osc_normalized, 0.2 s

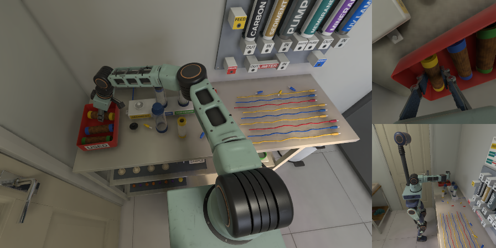R 556 477 35, 9 41 -91, -97 23 0, 37. Base. Head -8 57. Camera -10 126 742, 54 -7 -84, -13 -99 0

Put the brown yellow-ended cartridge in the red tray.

[0.000, -0.003, -0.037, 0.000, 0.000, 0.000, 1.00, 0.000, 0.000, 0.000, 0.000, 0.000]
